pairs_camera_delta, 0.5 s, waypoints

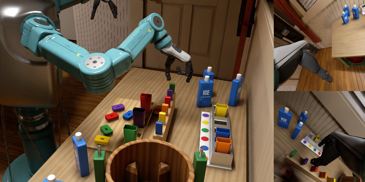R 156 -48 1009, 1 88 48, 96 12 -24, 36, tips 15 11 124, 15 81 125, 6 44 74. L -167 -377 1369, 0 88 48, -96 13 -24, 96, tips 15 12 123, 21 -106 124, 4 -106 125. Base. Camera 628, 0 -88 -48

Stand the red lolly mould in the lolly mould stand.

R: position x=-104 y=+12 z=+41 rotation rx=+0.1 ry=-0.4 rz=+0.7 thumb thumb_x=+0 thumb_y=+0 thumb_z=+0 index index_x=+0 index_y=+0 index_z=+0 middle middle_x=+0 middle_y=+0 middle_z=+0 | L: position x=+0 y=+0 z=+0 rotation rx=+0.0 ry=+0.0 rz=+0.0
